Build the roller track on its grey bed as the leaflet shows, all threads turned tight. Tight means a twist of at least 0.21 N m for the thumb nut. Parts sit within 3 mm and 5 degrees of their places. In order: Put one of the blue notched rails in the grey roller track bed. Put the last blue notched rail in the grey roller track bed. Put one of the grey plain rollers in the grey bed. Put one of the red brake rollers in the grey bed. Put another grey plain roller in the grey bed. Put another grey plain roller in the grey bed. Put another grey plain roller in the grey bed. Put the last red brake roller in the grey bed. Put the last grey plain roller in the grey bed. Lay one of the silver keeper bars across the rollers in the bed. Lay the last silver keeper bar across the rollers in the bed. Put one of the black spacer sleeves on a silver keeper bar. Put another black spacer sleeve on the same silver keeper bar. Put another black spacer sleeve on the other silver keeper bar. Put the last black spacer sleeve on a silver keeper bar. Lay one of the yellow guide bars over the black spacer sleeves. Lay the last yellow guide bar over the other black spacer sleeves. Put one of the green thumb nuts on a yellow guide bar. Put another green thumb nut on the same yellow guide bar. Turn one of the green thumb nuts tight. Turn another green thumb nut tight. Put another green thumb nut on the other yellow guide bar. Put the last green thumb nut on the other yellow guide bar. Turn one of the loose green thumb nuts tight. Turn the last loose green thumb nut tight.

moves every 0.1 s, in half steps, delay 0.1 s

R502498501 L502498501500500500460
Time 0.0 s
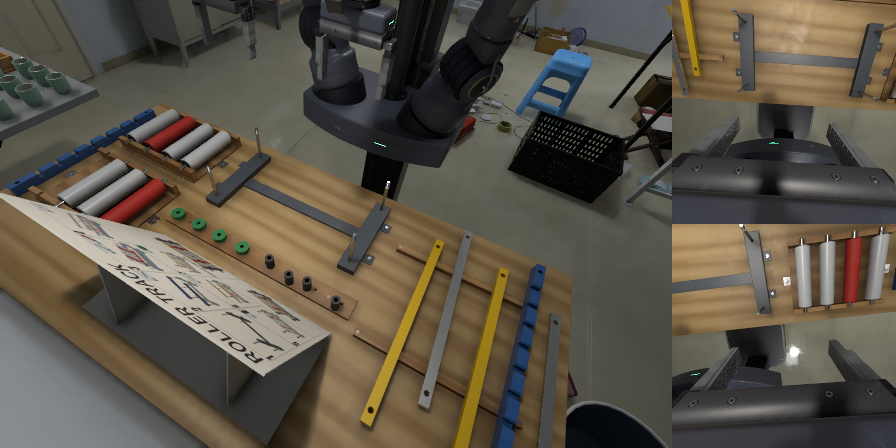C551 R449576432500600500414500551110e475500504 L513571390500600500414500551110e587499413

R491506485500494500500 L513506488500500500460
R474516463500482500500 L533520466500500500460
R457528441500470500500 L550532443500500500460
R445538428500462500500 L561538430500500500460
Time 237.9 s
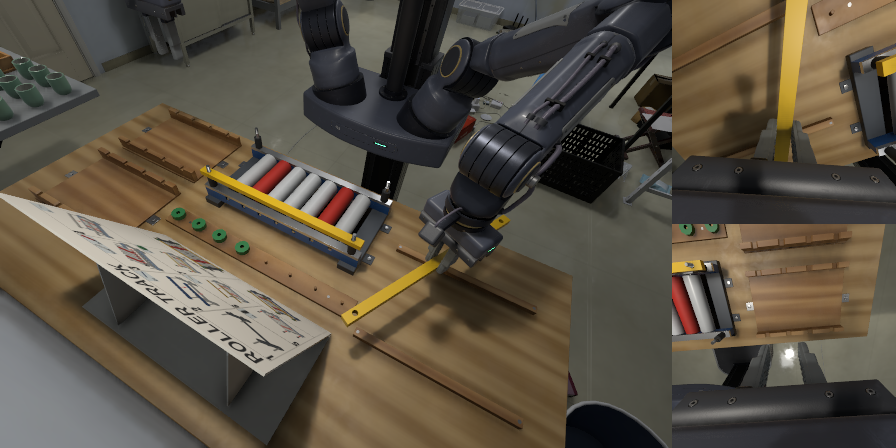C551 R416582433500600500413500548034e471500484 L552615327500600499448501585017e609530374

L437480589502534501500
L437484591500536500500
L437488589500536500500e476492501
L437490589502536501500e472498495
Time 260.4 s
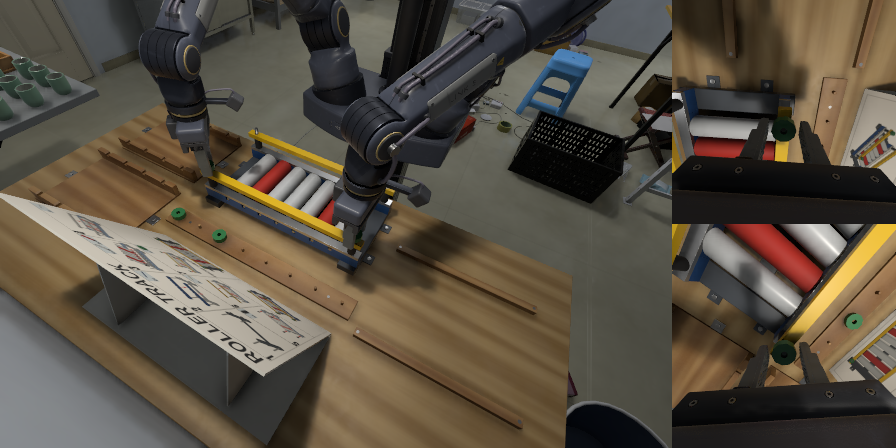C551 R439618383500600500533500406038e457519448 L518618339500600500460500408038e579524375

R501500503500386500500 L501498503498386499500
R501498503498430499500 L501498503498428499500e488494508
R501498503498474499500 L502498501500474500500
hold
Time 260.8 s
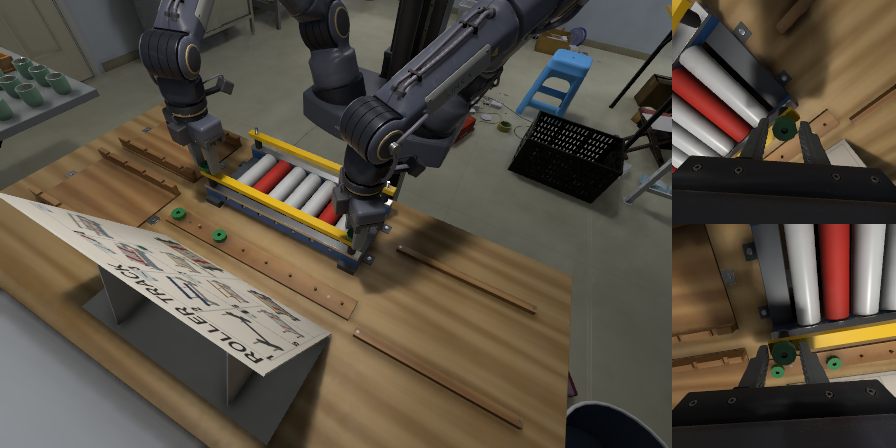C551 R439618383500600500584500445038e452521451 L518618340500600500524500403038e575521378

hold
R502498501500518500485 L499498502500516500485
R502498501500538500500 L501498503499538502500
R502498501500572500500 L501500503499572502500
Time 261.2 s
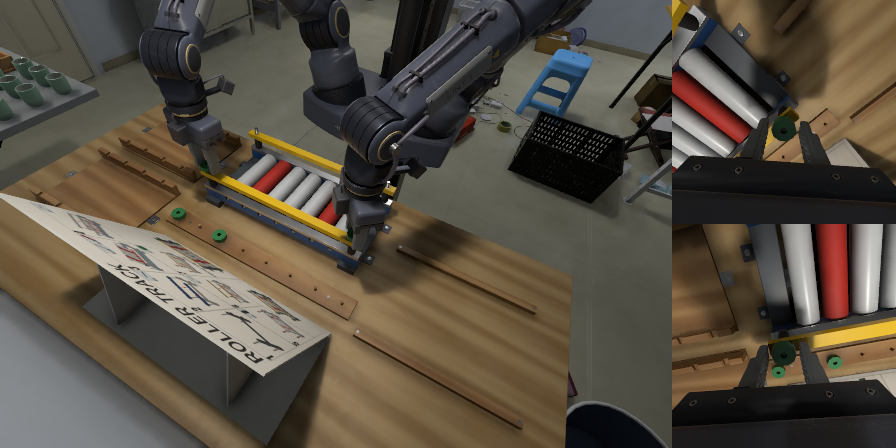C551 R439618383500600500579499439038e452521451 L518618339500600500516500401038e575522377

R501498503500602500500 L502500501500602500500
R501500503500616500500 L502500501500616500500e519522480
R501500503500622500500e535490478 L502500501500622500500
R501500503500620500500 L502500501500620500493
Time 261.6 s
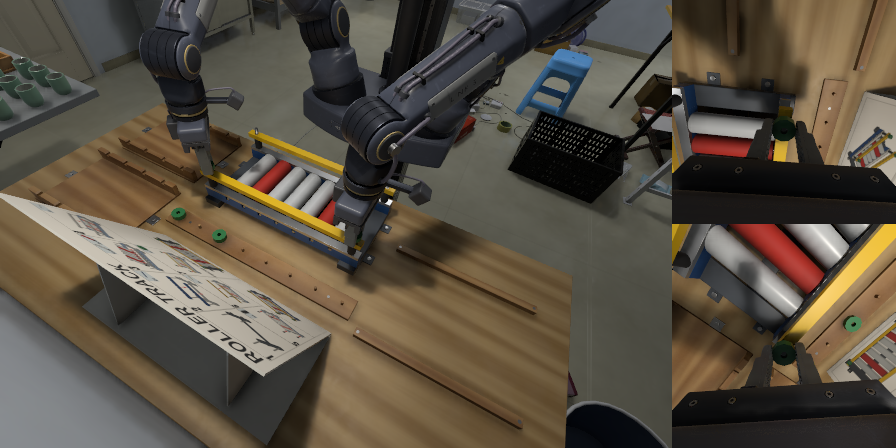C551 R439618383500600499516499401027e456519449 L518618339500600500445500416028e579524375

R501500503500622500494 L500500500500622500504
R501500503500622500500 L500500500500622500500e519526480
R501500503500620500500 L500500500499622502500
R501500503500620500500 L500500500499620502500
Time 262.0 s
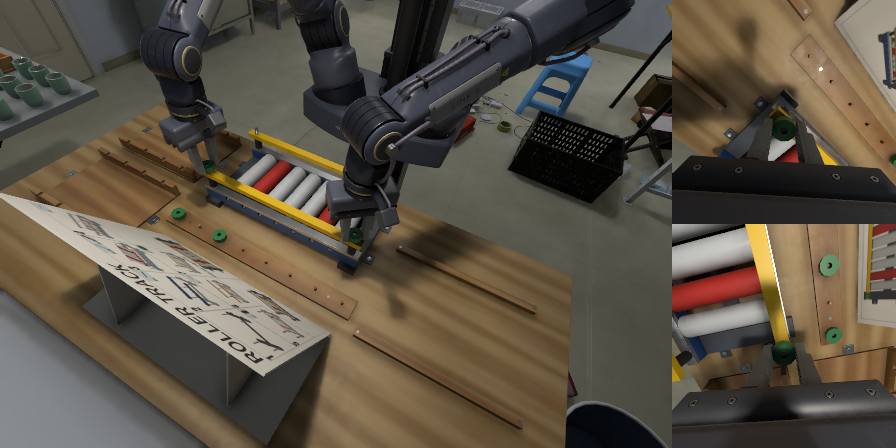C551 R439618383500600500433500426027e464517445 L518618339500600500400500491028e583528371

R501500503500622500500 L500500500500622500500e517526481
R501500503500622500500 L499500502500622500500
R501500503500620500500 L501500503500622500500
R501500503501622498500 L501500503500622500500e513526484
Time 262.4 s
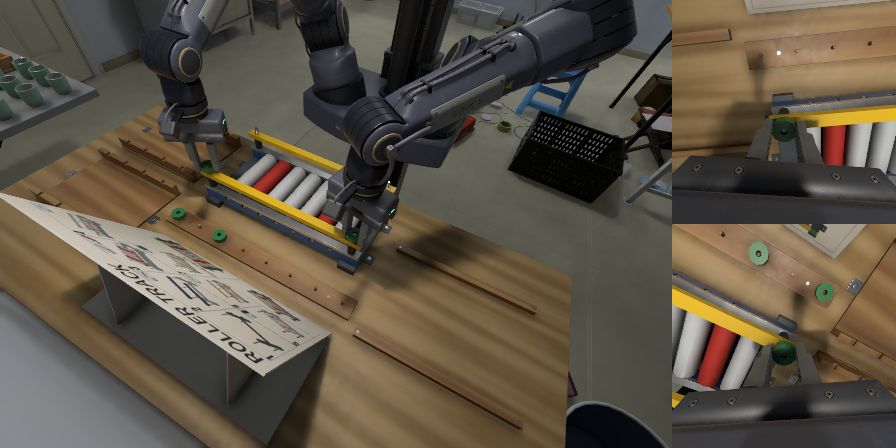C551 R439618383500600500400500506027e470516441 L518618339500600500431500572027e586533367

R503500503500620500500 L501500503500620500500
R503500503500622500500e540506476 L501500503500622500500
R503500503498620499500 L501500503499620502500
R503500503498620499500 L501500503499620502500e511530485
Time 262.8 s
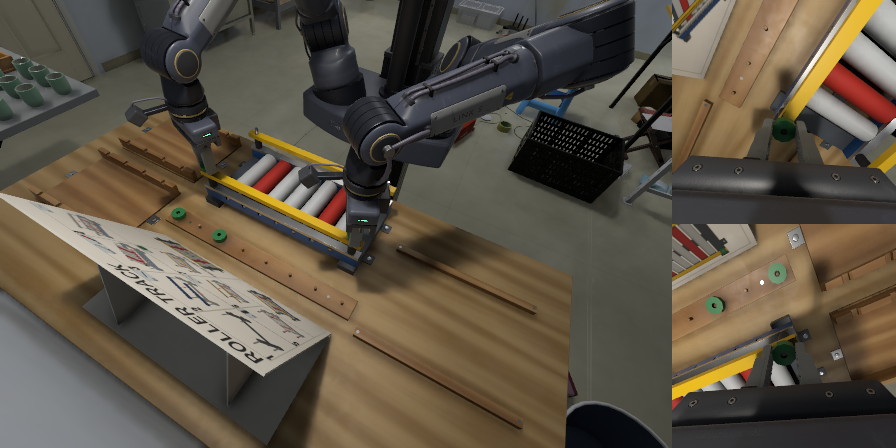C551 R439618383500600500443500582027e478517437 L518618339500600500514500599027e589538364

R503500503498620499500 L502500501500620500500
R503498503498620499500 L502500501500622500500
R504498502498620499500 L500500500500620500500e505528487
R504498502498620499500 L500500500500620500500
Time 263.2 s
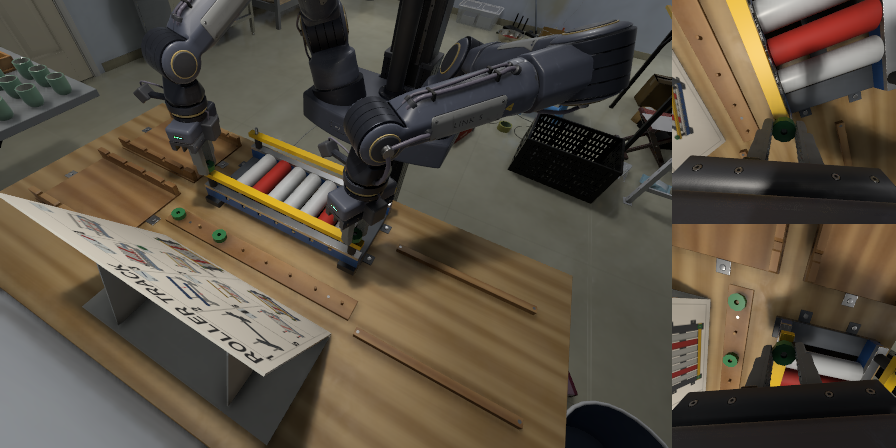C551 R439618383500600500528500596027e486519432 L518618340500600500586500551027e591543362

R504498502498620499500e538524470 L500500500500620500500e505530487
R502498501498618499500 L500500500500618500500
R502498501498612499500 L500500500500612500500
R502498501498572499500 L500500500500572500500
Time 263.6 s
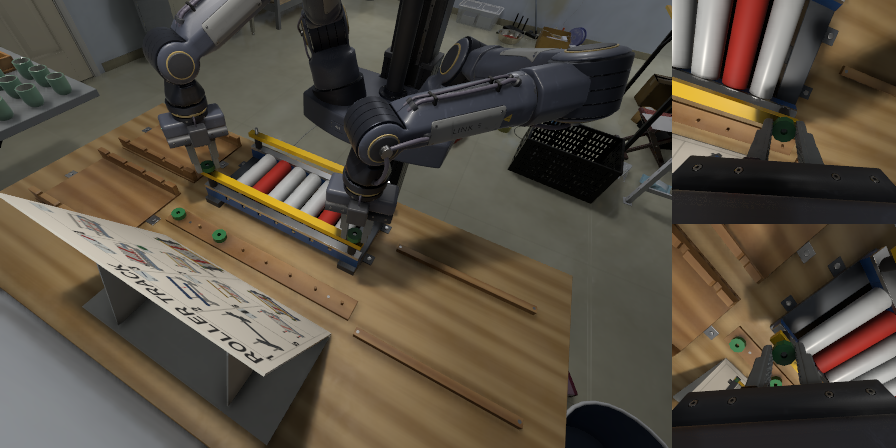C551 R439618383500600500592500538027e494523426 L518618340500600500594500466027e593549360

L500500500500526500500
hold
R502498501500500500500
hold
hold
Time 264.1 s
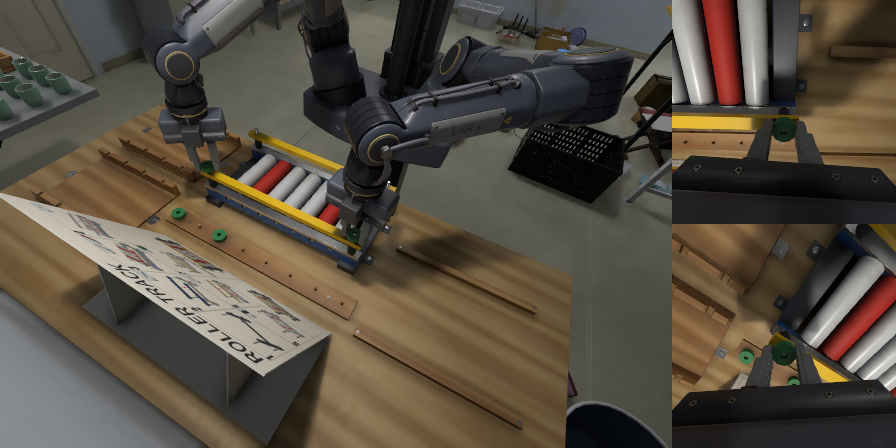C551 R439618383500600500598500518027e496525425 L518618340500600500584500446027e593550359

L501498503500500500500
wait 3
R502498501498484499511 L500500500500482500511
R502498501498462499500 L500500500500462500500
R502498501500426500500 L500500500500428500500
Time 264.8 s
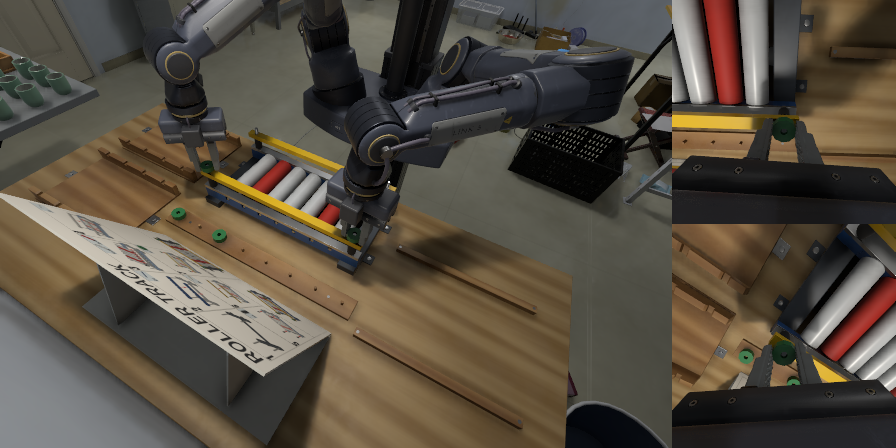C551 R439618383500600500598500522027e496524425 L518618340500600501587500450027e593549359

R502498501500396500500 L500500500500396500500e493486506
R499500502500382500500 L500500500498380499500
R499500502500378500500 L499498502498378499500e491480507
R501498503500380500500 L498496504500380500500
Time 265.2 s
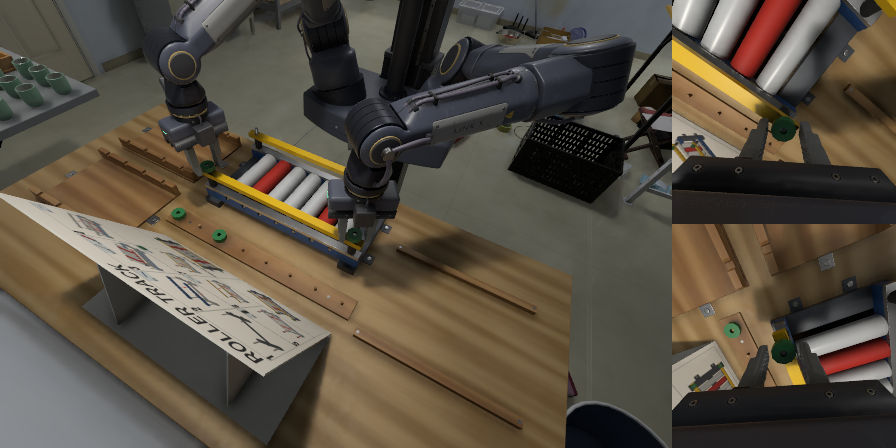C551 R440619383500600500561500579038e490521429 L518619339500600500599500516038e592546361

R501498503500380500500 L501498503500378500500
R498498504500380500500 L501498503500378500500e489480511
R498498504500382500500 L499498502500382500500
R501498503500380500500e467496517 L499498502500382500500
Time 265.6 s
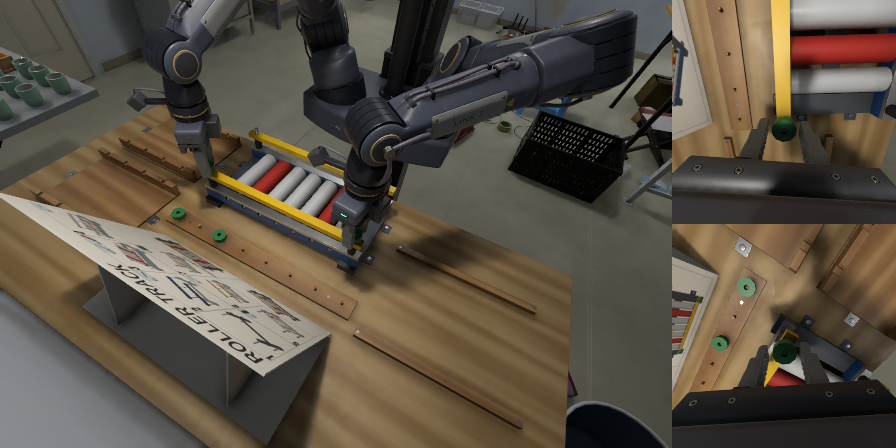C551 R439618383500600500476500597038e482517434 L518618339499600500549501587038e590540363

R501500503500378500500 L499498502500378500500
R501500503500380500500 L501498503500380500500e487480512
R499498502500380500500 L501498503500378500500
R500498500500382500500 L501498503500380500500
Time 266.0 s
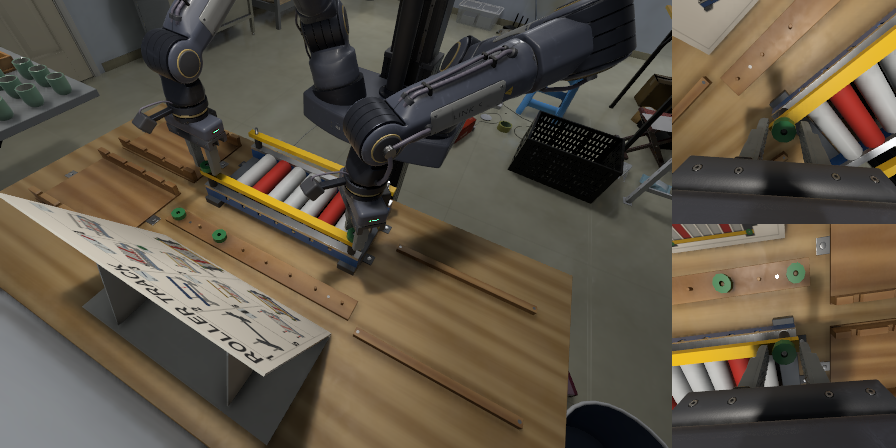C551 R439619383500600500409500542038e474516439 L518618339500600500463500593038e588535366

R501498503500380500500 L499498502500380500500e485482511
R501498503500380500500 L502498501500380500500
R501500503500380500500 L502500501500380500500
R499500502500380500500 L501498503500380500500e481484514
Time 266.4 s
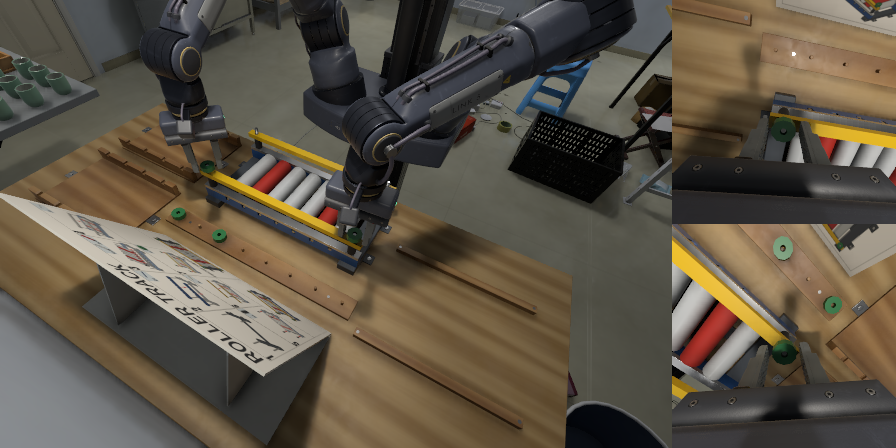C551 R439618383500600500410500456038e467517443 L518618339500600500404500529038e584530369

R499498502500378500500 L499498502500378500500
R502498501500380500500e476508512 L501498503500378500500
R502498501500382500500 L501498503500380500500
R502500501500378500500 L502498501500378500500
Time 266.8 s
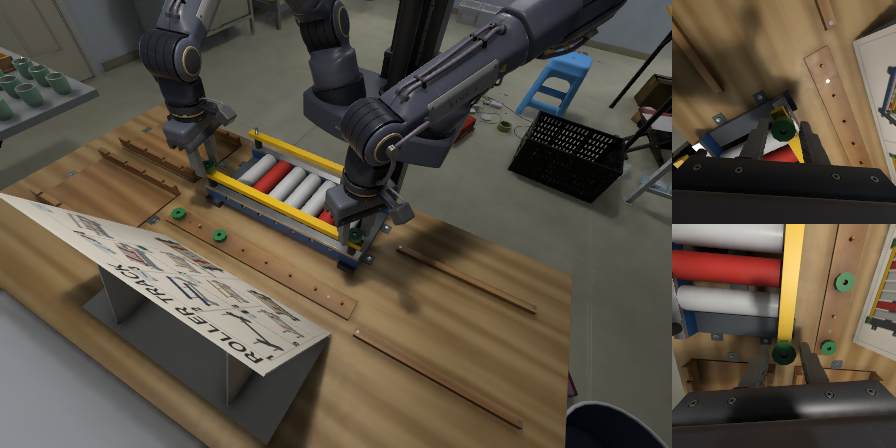C551 R439618383500600500477500403038e460518447 L518618339500600500417500444038e580526373

R499500502500378500500 L500498500498378499500e481488514
R501498503500380500500 L501498503498380499500
R501498503500386500500 L501500503500386500500
R501498503500428500500 L501498503500428500500
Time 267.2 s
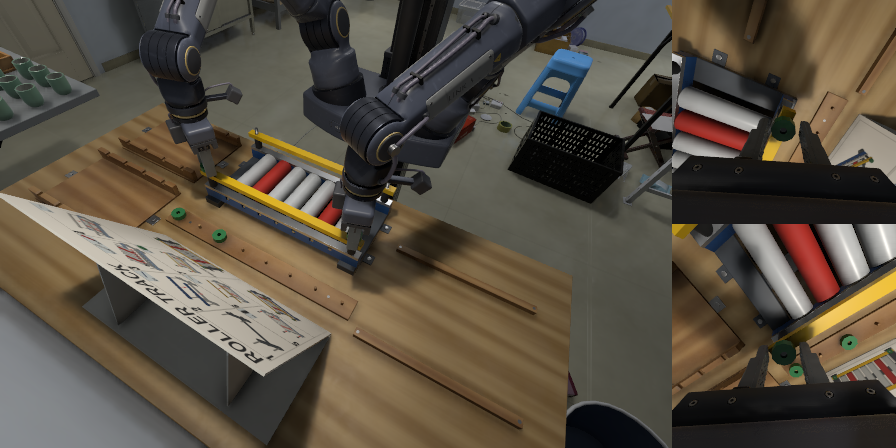C551 R439618383500600500562500422038e454521450 L518618339500600500493500400038e576523377

R501500503500474500500 L502498501500474500500
hold
hold
R502498501498500499500
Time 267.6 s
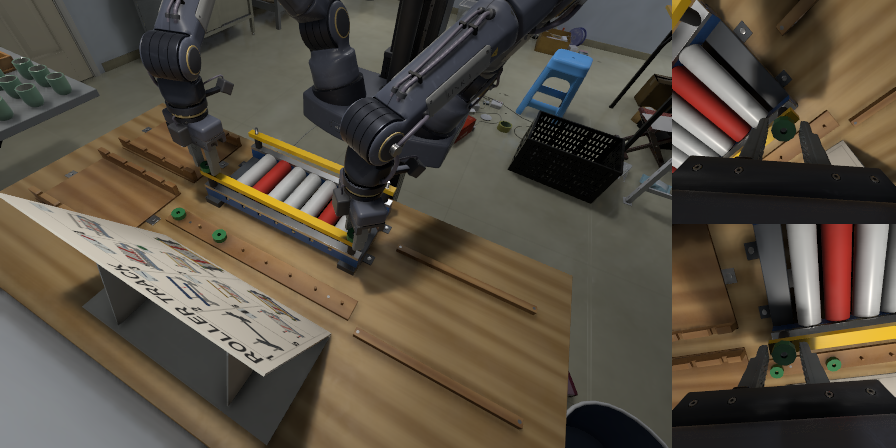C551 R439618383500600500584500446038e452522451 L518618339500600500524500403038e574521378

hold
R501498503500508500485 L501498503500508500484
R501498503500524500500 L501498503500522500500
R502498501500552500500 L501500503500552500500
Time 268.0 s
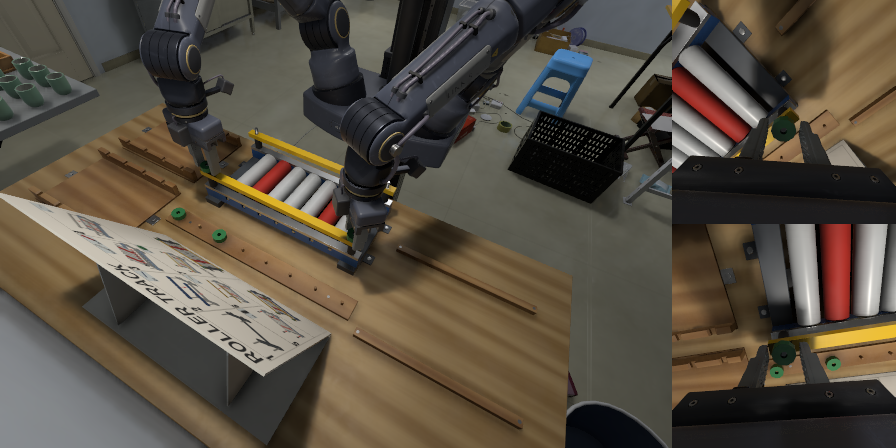C551 R439618383500600500583500444038e452522451 L518618339500600500522500402038e574521378

R502500501500588500500 L501500503500590500500e518516483
R502500501500612500500 L502498501499612502500
R502500501500620500493e532488481 L502498501500618500500
R501500503500622500504 L500498500500622500500
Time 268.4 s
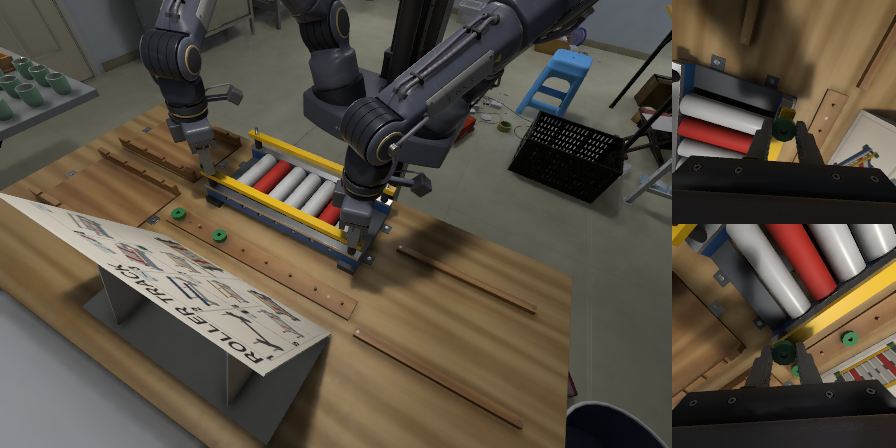C551 R439618383500600500538500408028e455520449 L518618339500600500465500406028e578524376

R501500503500620500500 L500498500500622500493e520522478
R501500503500620500500 L500498500499620502504
R501500503500622500500 L500498500500620500500
R501500503500618500500 L500498500500618500500e517526481
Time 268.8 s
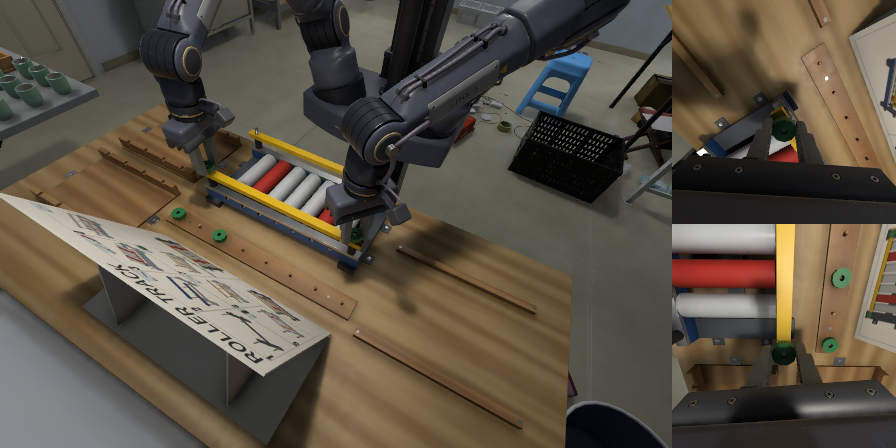C551 R439618383500600500450500413028e462517446 L518618339500600499404500470028e582527372

R501500503500618500500 L500498500500618500500
R501500503500620500500 L500498500500620500500
R501500503500620500500 L500498500499620502500
R501500503500618500500e539502475 L499498502499620502500e516528483
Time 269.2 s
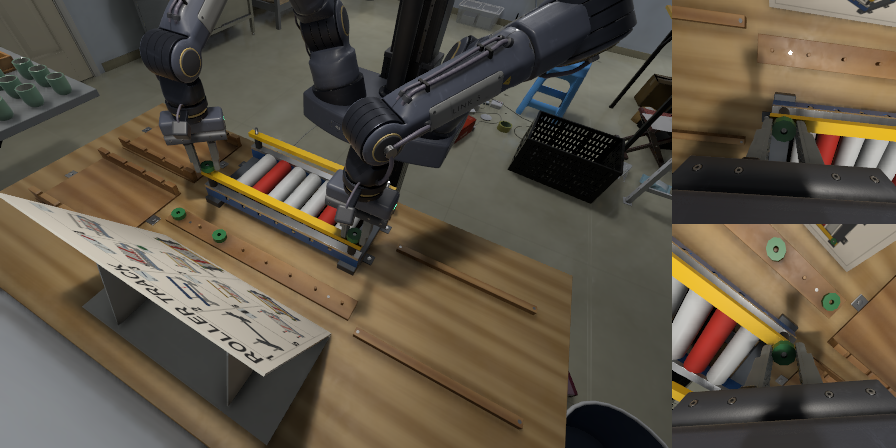C551 R439618383500600500401500485028e469517442 L518619339500600500417500556028e586532368

R501500503500622500500 L499498502500624500500
R501500503500622500500 L499498502500622500500
R501500503500618500500 L499498502500618500500e511528485
R501498503500618500500 L499498502499618502500
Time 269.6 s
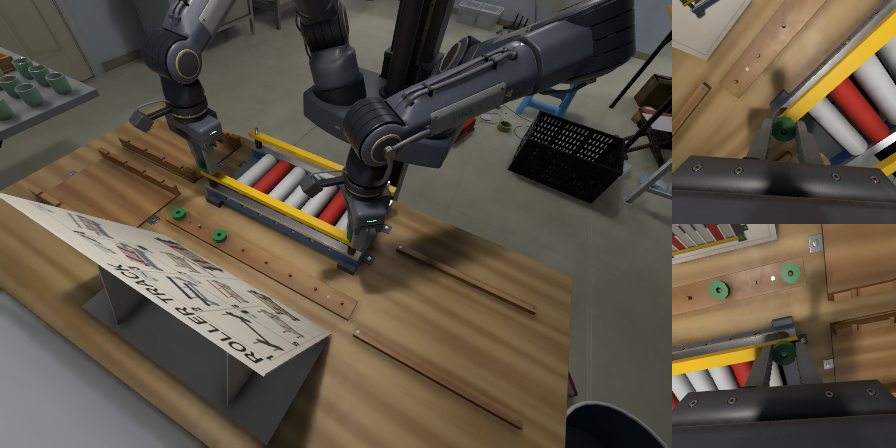C551 R439619383500600500426500568028e477517437 L518619339500600500492500600028e589537365

R501498503500622500500 L499498502499622502500
R502498501500620500500 L499498502500620500500e508528486
R502498501498622499500 L499500502500622500500
R502498501498620499500e540518471 L499500502500620500500
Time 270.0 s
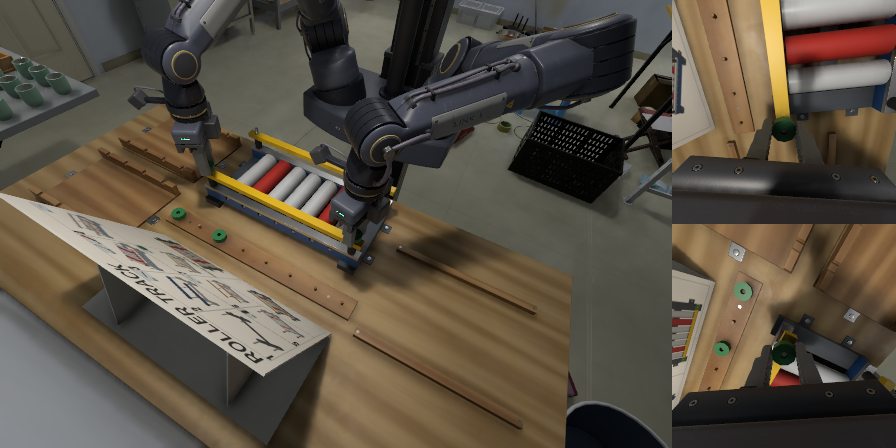C551 R439619383500600500506500600028e484519433 L518619339500600500572500569028e591542362

R502498501500618500500 L499500502500620500500
R502498501500620500500 L499500502500622500500e505528489
R502498501500622500500 L499500502500622500500
R502498501500594500500 L499498502500594500500
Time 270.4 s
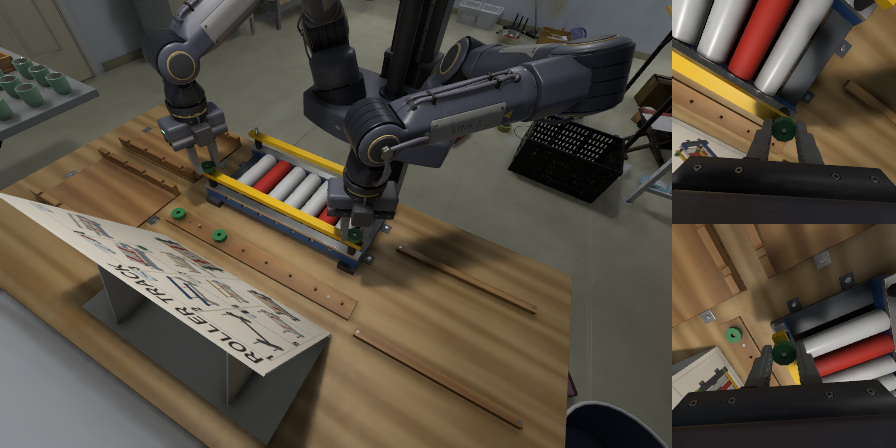C551 R439619383500600500582500558028e493522427 L518619339500600500599500487028e592547360

R502498501500546500500 L499498502500548500500
hold
hold
R502498501500484500510 L499498502500484500510
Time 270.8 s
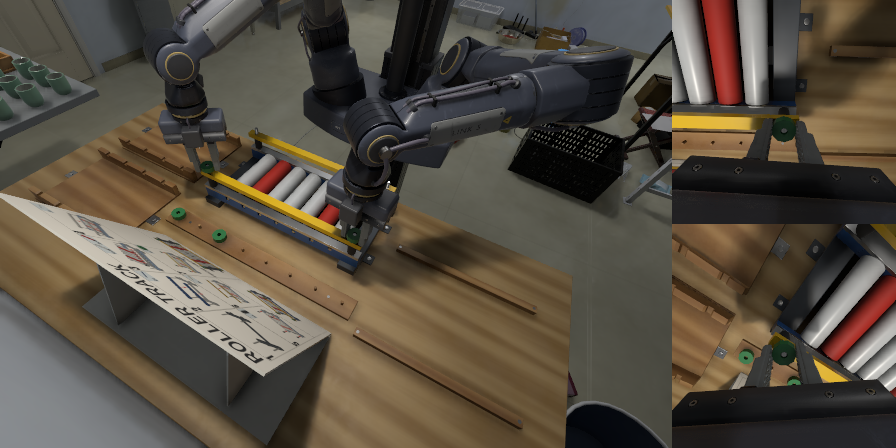C551 R439619383500600500598500518028e496525425 L518619339500600500585500447028e593549359

R502498501500462500500 L499498502500462500500e498502499
R502498501500426500500 L499498502500428500500
R502498501500394500500 L499498502500396500500
R502498501498380499500 L499498502500382500500e492480508
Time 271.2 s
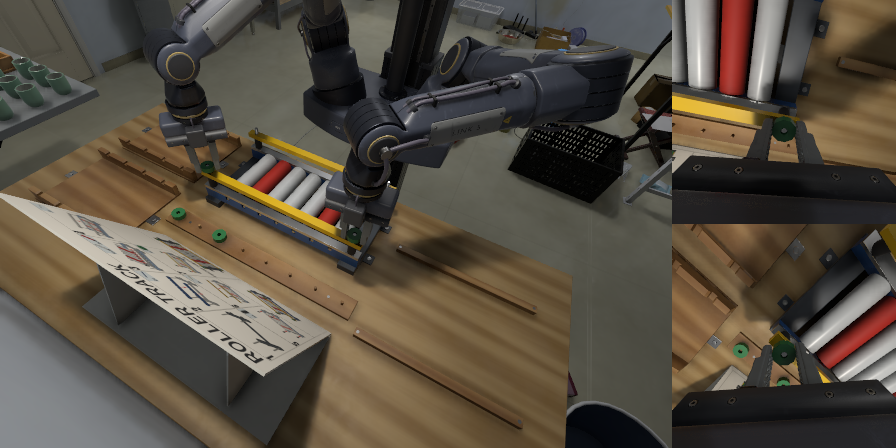C551 R439619383500600500590500544028e494523426 L518619339500600500596500472028e593549360

R498498504500378500500 L501498503500380500500
R498500504500378500500 L501500503500378500500
R499500502500378500500e464490520 L501498503500378500500e490478509
R499498502500380500500 L501498503500380500500
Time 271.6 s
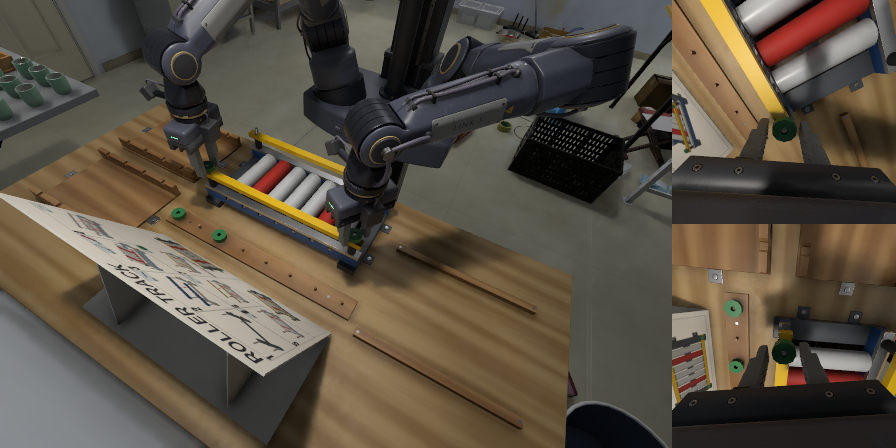C551 R440619383500600500521500598038e486519432 L518619339499600500582500557038e591543362

R501498503500380500500 L501498503500378500500
R501498503500378500500 L499498502500378500500e487480510
R501498503500378500500 L499498502500378500500
R499498502500378500500 L502500501500378500500
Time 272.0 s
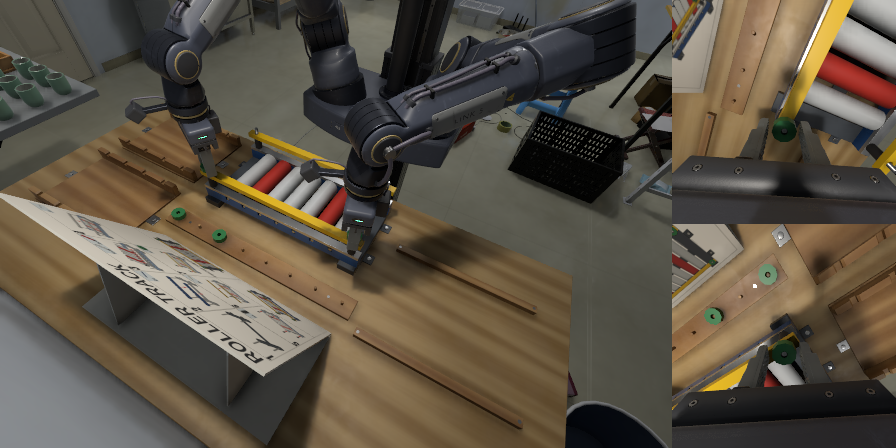C551 R439619383500600500438500578038e478517437 L518619339499600500508500600038e589538365

R499500502500382500500 L501498503500380500500e485482511
R501498503500382500500 L501498503500382500500
R501498503500380500500e471504514 L501498503500380500500
R501498503500382500500 L499498502500380500500
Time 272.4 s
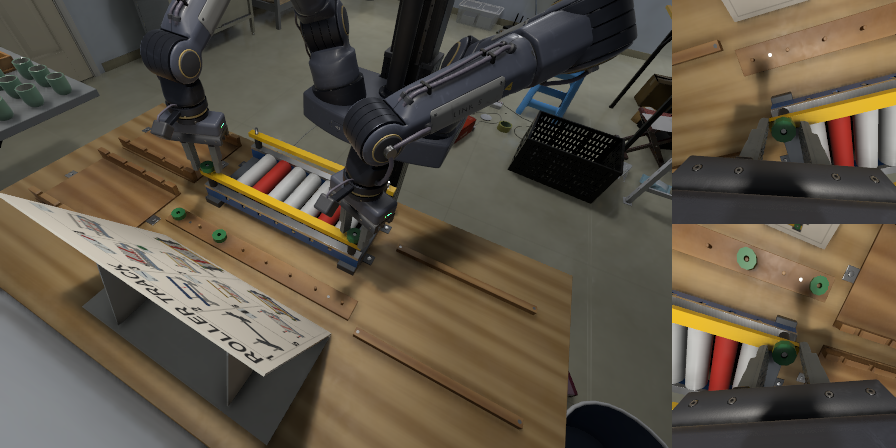C551 R439619383500600500400500499038e470517441 L518619339499600499426500567038e586533368

R502500501500382500500 L499498502500380500500
R499500502500382500500 L502498501500382500500e485486511
R499498502500380500500 L502498501500380500500
R501498503500378500500 L502498501500378500500
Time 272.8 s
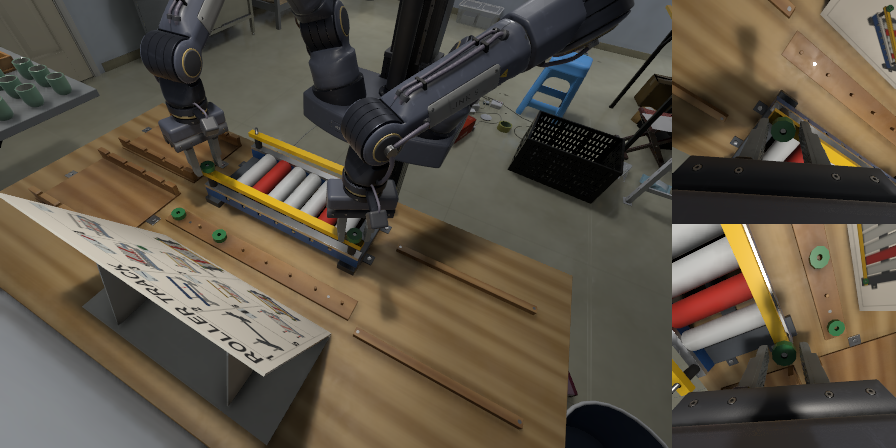C551 R439619383500600500438500422038e463518445 L518619339500600499401500485038e583528371

R501498503500378500500 L499498502500380500500
R501500503500382500500 L501498503500382500500e481486514
R502500501500382500500 L501498503500380500500
R502498501500380500500 L501498503500380500500
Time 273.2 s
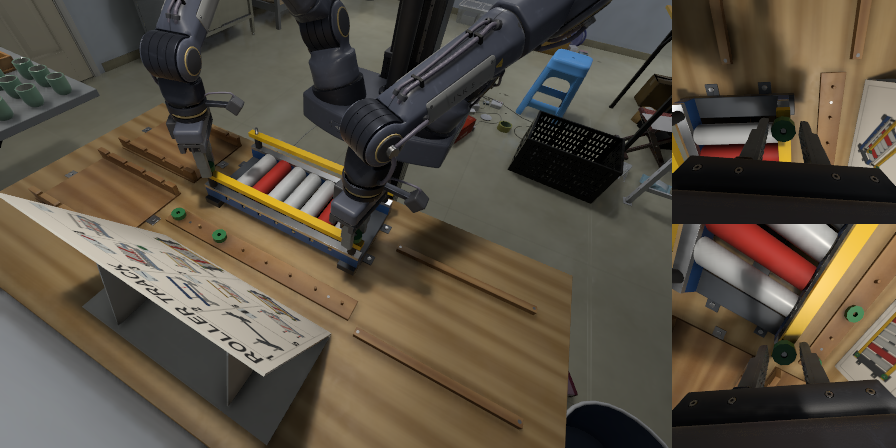C551 R439619383500600500523500403038e456520448 L518619339500600500451500413038e578524375

R502498501500388500500e479512509 L501498503500388500500e481488514
R501498503498430499500 L501498503498430499500
L502500501498476499500
R501498503500498500500
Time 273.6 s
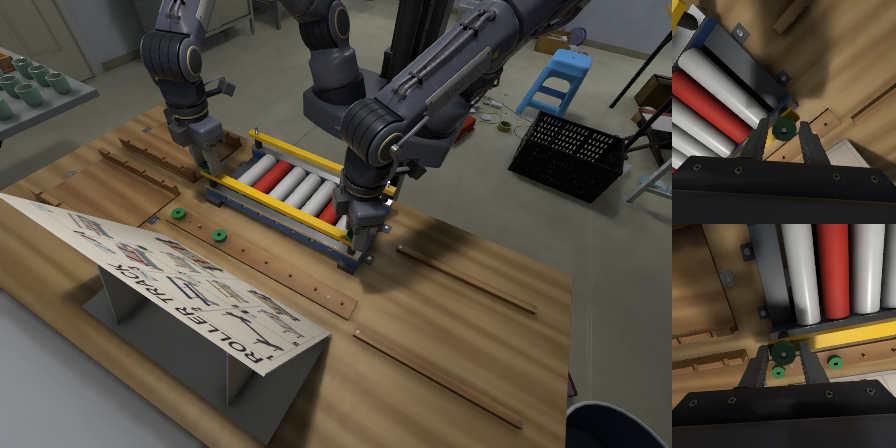C551 R439619383500600500583500444038e452522451 L518619339500600500523500403038e575522378

R502500501
R502500501500502500484 L501498503500502500485
R502498501500516500500 L501498503500516500500
R501498503500536500500 L501498503500536500500
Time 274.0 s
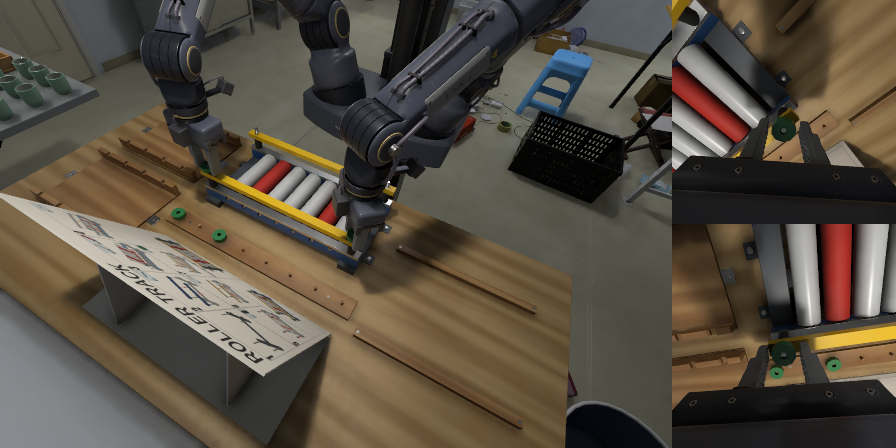C551 R439619383500600500584500445038e452522451 L518619339500600500524500403038e574522378

R499498502500570500500 L502500501500570500500
R502498501500602500500 L502500501500602500500e521518481
R502498501500616500500 L502500501500616500500
R502498501500620500492 L502500501502620501492
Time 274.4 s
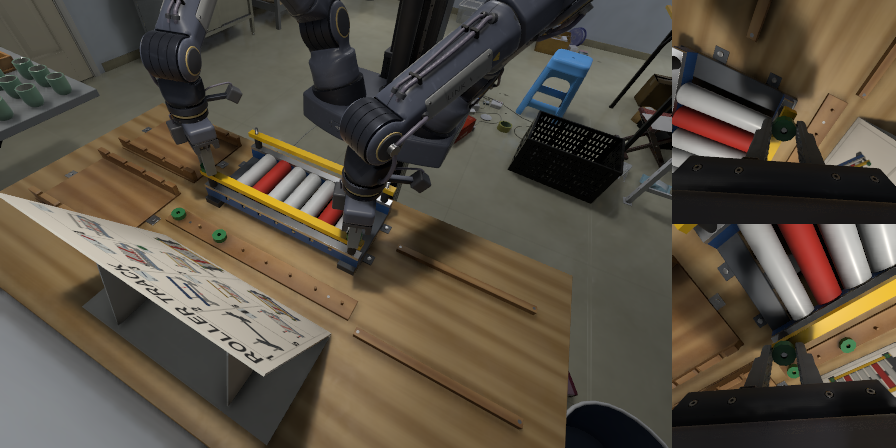C551 R439619383500600500548500412028e455520449 L518619339500600499475499403029e577523376

R501498503500622500500 L502500501502622501500
R501498503500622500500e534492480 L502500501500622500500e520524478
R501498503500620500500 L500500500500620500500
R501498503500620500500 L500500500500620500500
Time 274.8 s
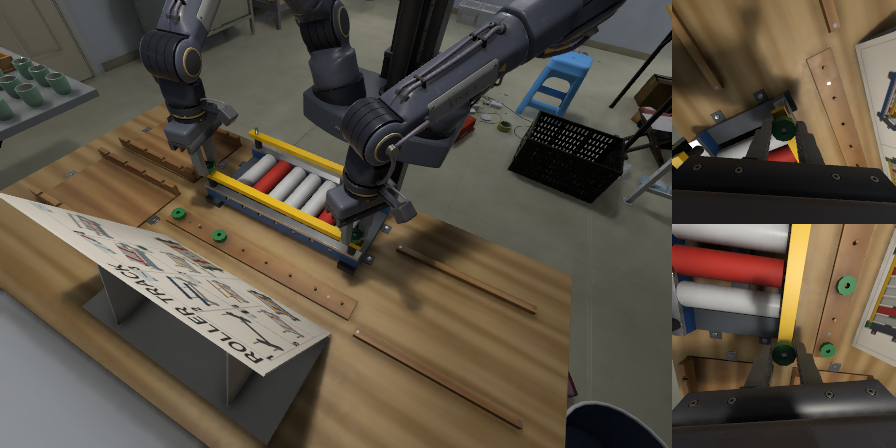C551 R439619383500600500461500408028e461518446 L518619340500600499409500459029e582527372

R501498503500622500500 L500500500500622500500
R501498503500620500500 L500500500500620500500e517528479
R501498503500620500500 L500500500500620500500
R501498503500620500500 L500500500500622500500
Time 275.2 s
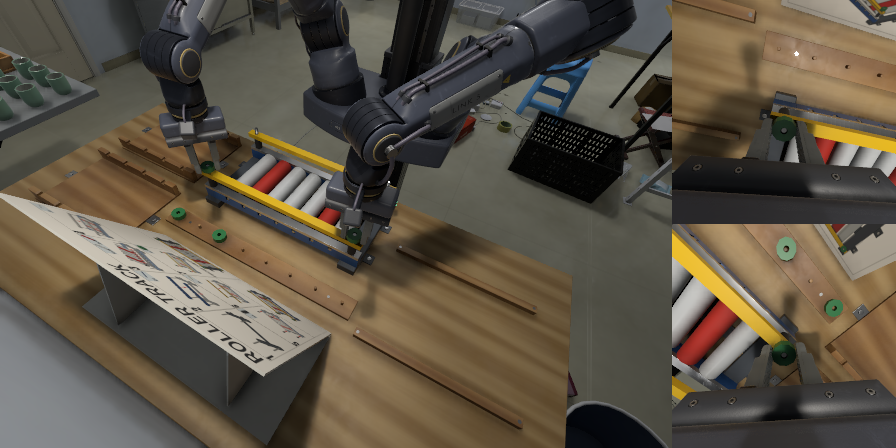C551 R439619383500600500404500473028e468517442 L518619340500600500411500545029e585532368

R501498503500620500500 L500500500500620500500e513528484
R501498503500620500500 L498500499500620500500
R503498503500622500500e542506472 L497500501500622500500
R503498503501620498500 L497500501499620502500
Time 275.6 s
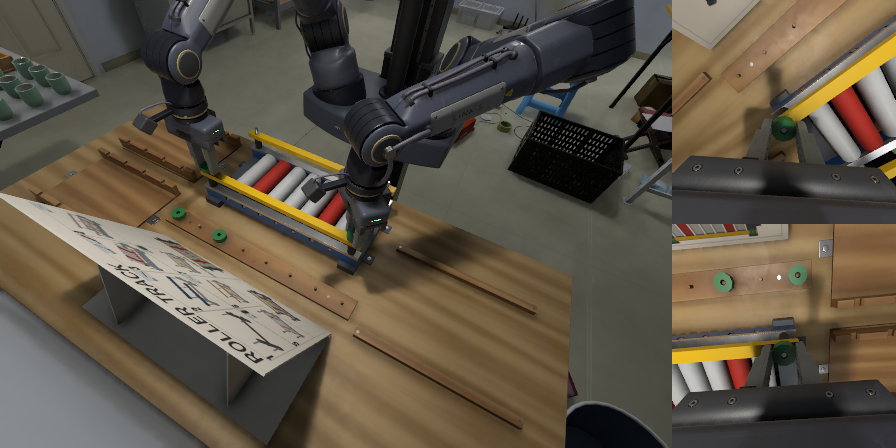C551 R439619383500600500419500558028e475517438 L518619339500600500480500598029e589537365

R503498503501618498500 L499500502501620503500e511530485
R503498503500620500500 L499500502500620500500
R504498502500618500500 L499500502500618500500e506530485
R504498502500620500500 L499500502500620500500
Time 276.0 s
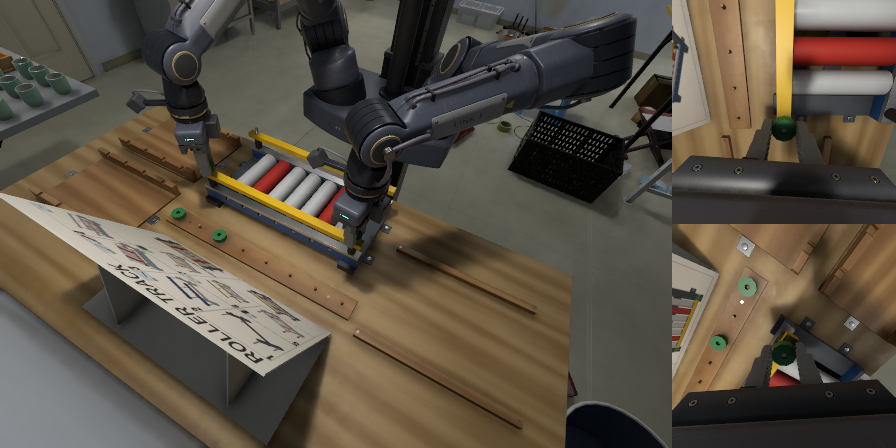C551 R439619383500600500495500600028e484518433 L518619339500600500564500577029e591542363

R502498501498622499500 L499500502500624500500
R502498501498620499500 L498500504500620500500e503528488
R502498501498622499500 L498500504500622500500
R502498501500612500500e535526473 L499500502500614500500
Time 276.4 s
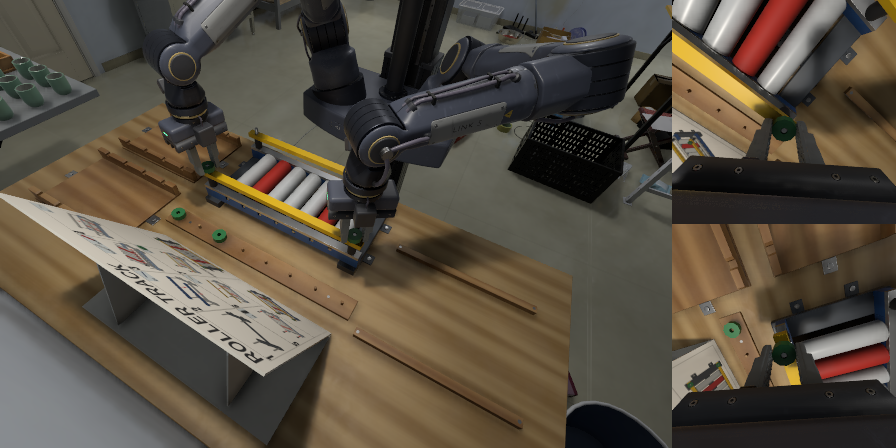C551 R439619383500600500575500567028e491521428 L518619339500600500600500499029e593547360

R502498501500568500500 L501500503500570500500
R502498501500526500500 L501500503500526500500
hold
hold
